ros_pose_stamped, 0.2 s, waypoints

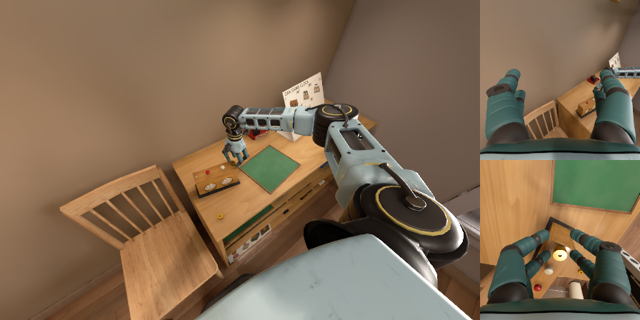R 530 -292 131, 0 0 -100, -95 -30 0, 29, tips 18 -23 131, 19 23 131, -19 24 131, -19 -23 131. L 436 197 561, 79 -60 -14, -61 -79 -1, 112, tips 19 66 131, 19 -66 131, -19 -66 131, -19 66 131. Base. Head -33 48. Camera 119 -43 673, 55 -37 -75, -55 -83 0
right_pose: {position: {x: 0.5302, y: -0.2921, z: 0.1308}, orientation: {x: 0.807, y: -0.591, z: -0.002, w: 0.001}}
right_gripper: {position: 0.0290}
right_thumb: {thumb_x: 0.0185, thumb_y: -0.0226, thumb_z: 0.1307}
right_index: {index_x: 0.0186, index_y: 0.0226, index_z: 0.1307}
right_middle: {middle_x: -0.0186, middle_y: 0.0236, middle_z: 0.1312}
right_ring: {ring_x: -0.0186, ring_y: -0.0234, ring_z: 0.1307}
left_pose: {position: {x: 0.4356, y: 0.1969, z: 0.5614}, orientation: {x: 0.715, y: -0.245, z: 0.621, w: 0.208}}
left_gripper: {position: 0.1117}
left_thumb: {thumb_x: 0.0186, thumb_y: 0.0661, thumb_z: 0.1310}
left_index: {index_x: 0.0186, index_y: -0.0662, index_z: 0.1310}
left_middle: {middle_x: -0.0186, middle_y: -0.0662, middle_z: 0.1310}
left_ring: {ring_x: -0.0186, ring_y: 0.0662, ring_z: 0.1310}
base: {forward: 0.0000, left: 0.0000, turn_left: 0.000}
head: {pan: -0.584, tilt: 0.845}

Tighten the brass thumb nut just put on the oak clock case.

right_pose: {position: {x: 0.5389, y: -0.2862, z: 0.1312}, orientation: {x: 0.946, y: -0.325, z: 0.003, w: 0.002}}
right_gripper: {position: 0.0295}
right_thumb: {thumb_x: 0.0185, thumb_y: -0.0235, thumb_z: 0.1305}
right_index: {index_x: 0.0186, index_y: 0.0228, index_z: 0.1308}
right_middle: {middle_x: -0.0186, middle_y: 0.0235, middle_z: 0.1311}
right_ring: {ring_x: -0.0186, ring_y: -0.0240, ring_z: 0.1306}
left_pose: {position: {x: 0.4354, y: 0.1969, z: 0.5614}, orientation: {x: 0.715, y: -0.245, z: 0.621, w: 0.208}}
base: {forward: 0.0000, left: -0.0001, turn_left: 0.000}
